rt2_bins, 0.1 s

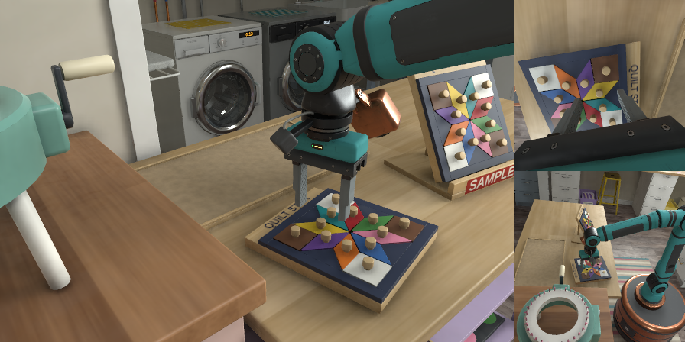R 622 156 74, 0 0 -100, 90 44 0, 63. Base. Camera 185 498 418, 78 -41 -46, -48 -88 -3

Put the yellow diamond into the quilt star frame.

0 121 126 143 128 128 128 70 128 128 128
